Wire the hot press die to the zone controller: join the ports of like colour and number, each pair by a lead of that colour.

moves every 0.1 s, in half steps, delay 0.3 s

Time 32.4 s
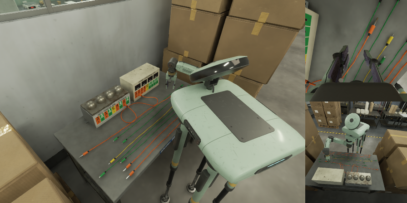C542 R547712541504599511595500467044e622668492

R541528519500534500500
R524532512500526500500
R507528504500516500500
R501514502500508500500
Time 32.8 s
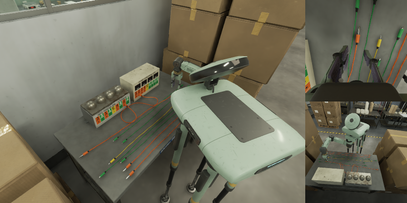C542 R560715547506599508582500443044e627669487

R500504500
hold
hold
R501508502497500503479
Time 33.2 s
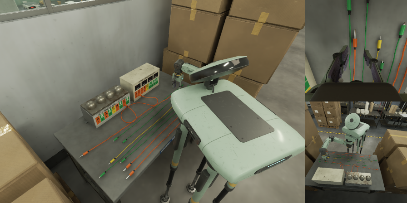C542 R562719548506600508575500434044e628671487

R501518504493500506500
R502538506490502507500
R500550506490502509500e502528506
R499546504493500506500
R502532499497500503500
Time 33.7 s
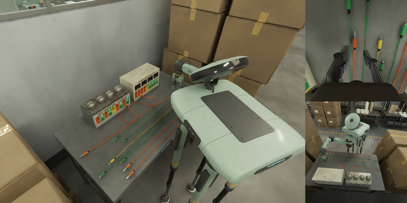C542 R562721548504600505575500434038e628673487

R507514494
R512506490502500499500
R508506491508500493500
R501510496515500487500
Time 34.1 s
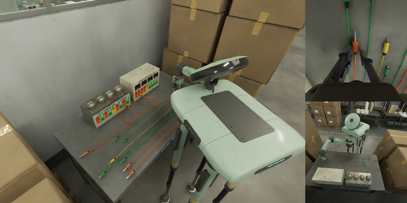C542 R562730549500600500575500434023e629678488

R498506499511500488500
hold
hold
R500502500500500500478
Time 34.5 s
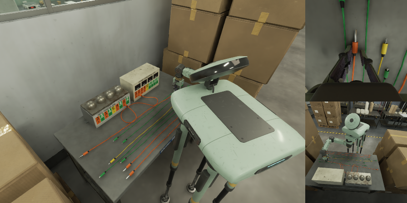C542 R564732547504600506575500434023e630678486

hold
hold
hold
R500502500
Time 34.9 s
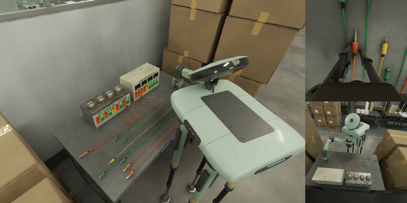C542 R563731547507599508575500434022e630677486

hold
hold
hold
hold
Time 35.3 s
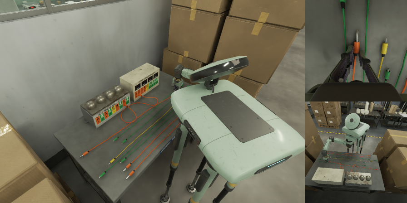C542 R563732547507599508575500434014e630677486

hold
R499482498500498500500
R497458497500494500500
R493430496500484500500e493466498
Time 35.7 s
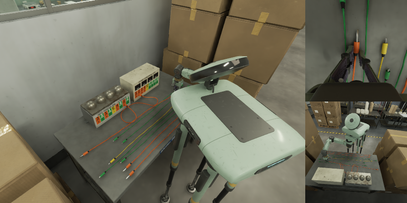C542 R563732547507599508575500434014e630677486

R488414495500472500500e489460499
R477416492500464500500e486464502
R467430487498460501500e483472507
R462444484498460501500
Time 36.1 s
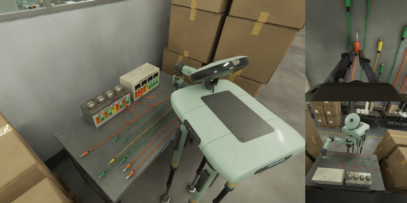C542 R562721546506599509580500440014e630673486

R459450483500460500500
R455460480500460500500
R453468481500462500500
R451476481500462500500
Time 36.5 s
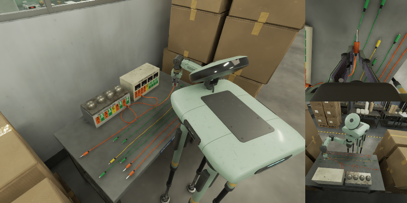C542 R556707543503600509594500466014e626667487

R452484479500462500500e477492515
R448492478500460500500
R446500478500460500500
R443510477498460501500
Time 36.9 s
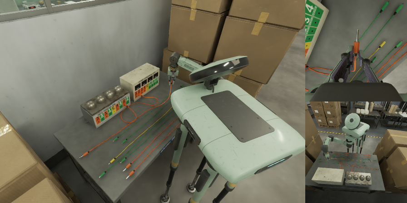C542 R546700539501599510600500494014e622665491

R443518475498460501500
R442526473500460500500e475512522
R440530474500462500500
R440532474501462502500
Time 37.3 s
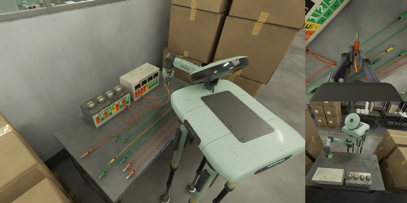C542 R534701534498600509597500523014e616666495

R439534476501460502500
R441534478500462500500
R437536479500460500500e457516525
R438540489500462500500
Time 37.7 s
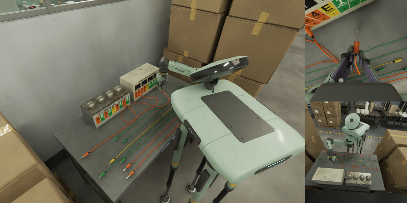C542 R521707529495599509587500550014e610669500

R441544499500462500500
R451540510501470502500
R465532516501480502500
R483518513501490502500
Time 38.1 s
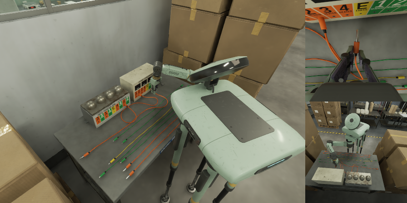C542 R508715525493600507569500572014e601673506

R495508504500496500500
R500500500
hold
hold
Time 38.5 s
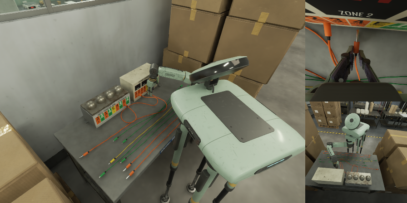C542 R502721528492599506559500581014e594678509

hold
hold
R497498503
R492498509
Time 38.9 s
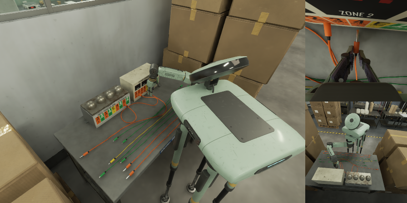C542 R502721527492600506559500581014e594678509

R484498515
R477500519501500502500
R473500521506500507500
R477502521510500512500
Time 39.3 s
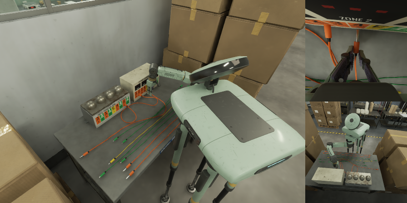C542 R501721529492600506559500581014e593678509

R478500519508500512500e502500499
R478498519507500510500
R477498519
R480500518
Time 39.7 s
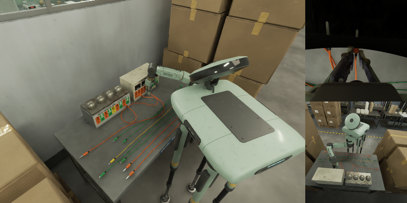C542 R497721532488599508559500581014e591679510

hold
hold
hold
R487498512
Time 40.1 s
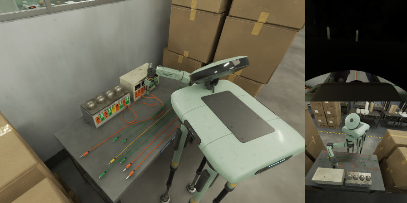C542 R495721534487599510559500581014e590679510

R485498513
hold
hold
R495498506
R504498499
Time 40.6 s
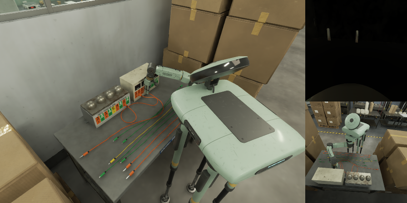C542 R495721534487599509559500581014e589679511

R503498497
R503498497
hold
hold
R500500500500500500500
